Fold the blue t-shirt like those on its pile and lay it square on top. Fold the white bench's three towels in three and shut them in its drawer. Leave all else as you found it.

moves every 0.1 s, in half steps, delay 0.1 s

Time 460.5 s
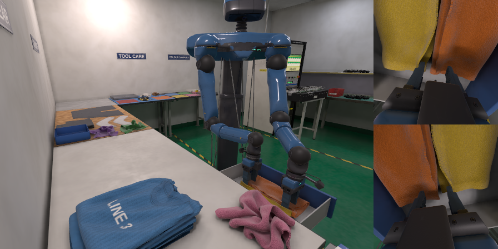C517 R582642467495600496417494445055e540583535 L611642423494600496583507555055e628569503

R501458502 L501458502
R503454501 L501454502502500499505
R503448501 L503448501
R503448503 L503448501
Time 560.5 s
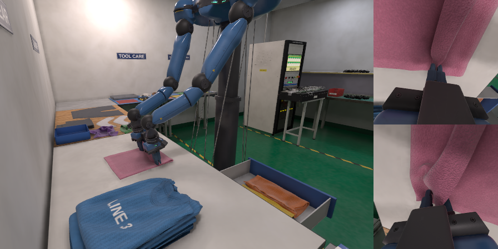C517 R433620521510598516452519414029e476525563 L463620475512599510578484561004e519517488

R489500489481504510512
R487500490486506508500
R487498495492508506510
R484498498494510502500
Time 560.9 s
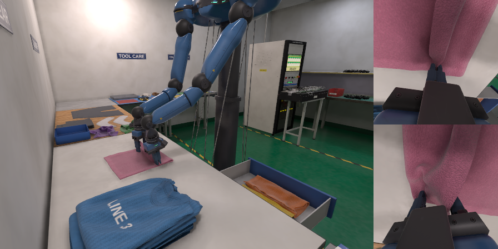C517 R431620519501600502448502414053e482528569 L463620475512599510578484561004e519517488

R482500499496514502506 L503502501500500500510
R478500500499514503500 L501502502498500501500
R480500504500512500500 L500502500497500503522
R481500506500514500500 L498502496491500510500
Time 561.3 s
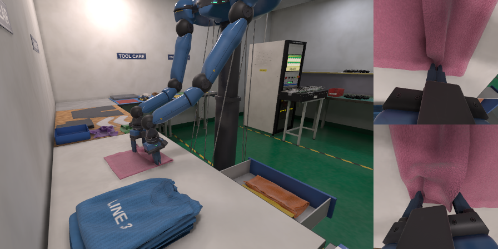C517 R427620519499600499440499420070e481528569 L463620475512599509578485561004e520518488

R482500508500514500500 L495500493487500516522
R486500508500512500500 L493500494488500514500
R491500508500512500500 L491500493491500510510
R492500508501510502500 L490500491494500507500
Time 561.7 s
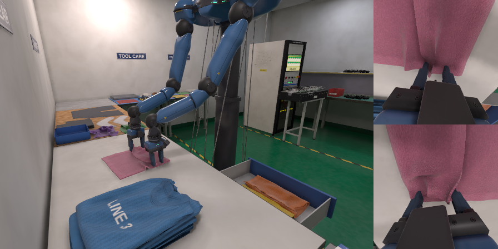C517 R424620520500600499433499426069e478527568 L462620474503600502579497562038e527522491

R495500504501506502500 L488500492496500506504
R496500502500504500500 L488498492
R497496499500504500495 L492496491
R494478496498506501500 L490478491
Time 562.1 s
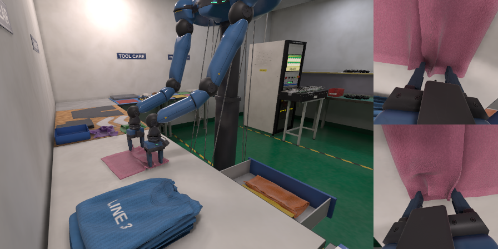C517 R423620521499600499428499430070e478527569 L459620472498600499579502562052e528522491

R491460493497506503490 L490458491498500501500
R490450491497506503500 L491450493496500502500
R492448491499506503500 L491450493497500503500
R490450491499506503500 L491450493
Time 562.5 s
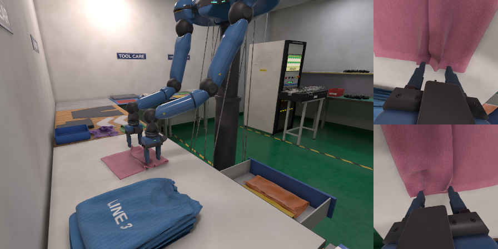C517 R421612520497600498425497434060e480528570 L457612470498600498579503562052e530523491

R490452491497506503494 L490450491499500503503
R490450491496506502500 L489452489497500503500
R490454491498506501500 L490454491
R493472494 L494472496
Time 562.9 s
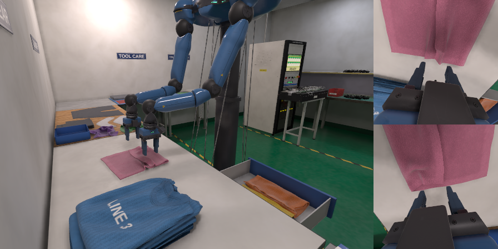C517 R418601518495600496422494437054e481528571 L455601468495600496579506562052e533524492

hold
L500498500
hold
L500500500
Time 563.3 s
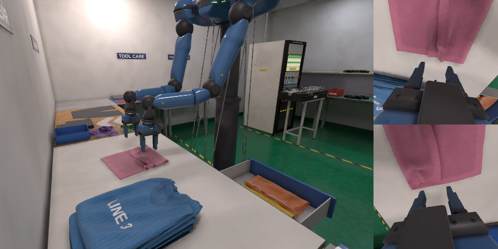C517 R418597517495600496421494439054e481528571 L454597468495600496579507562055e532524492

hold
hold
R483474485 L485474489
R464448472500498500500 L468448477500498500500
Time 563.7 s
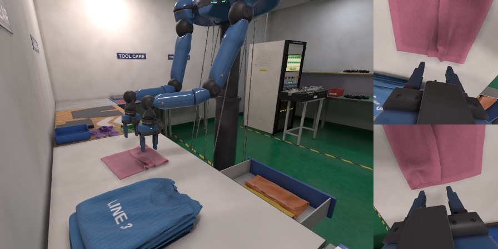C517 R417597517495600496421494438054e481528571 L454597467495600496579506562055e532524492

R457440466 L464440472
R459444465502498499500 L464444472501496497500
R459442465502496499500 L464442472
R460440467 L465442474501498497500
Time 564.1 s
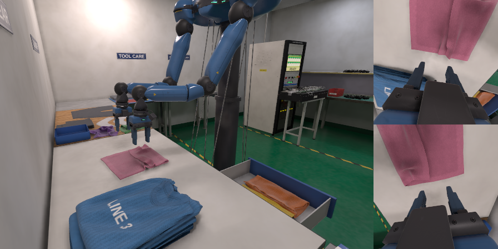C517 R408584509495600496423494437054e473525564 L445583461496600496577506563055e525521488

R461440469501498497500 L466442475502498499500
R463442468 L465440474502496499500
R462442466502498499500 L464440472
R459442465 L465442474499498498500
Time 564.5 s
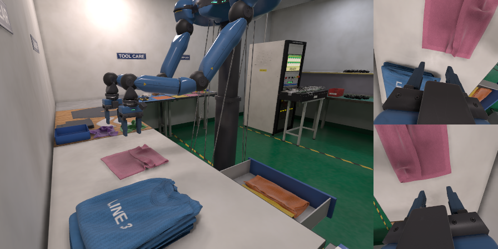C517 R399571502497600497423495436054e463519556 L437570455497600497576504565055e516515484

R459442465500498500500 L465444474499498498500
R463444470499498498500 L466444475502498499500
R478466483 L480466484
R493488494 L496488495
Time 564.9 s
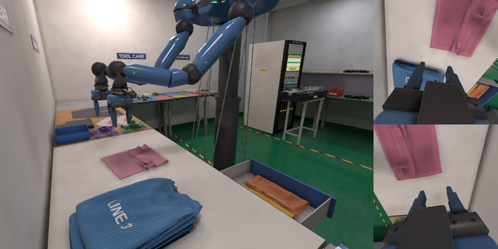C517 R390558495497600497424496435054e453510548 L429558450498600498575503566055e506506479

hold
hold
hold
hold
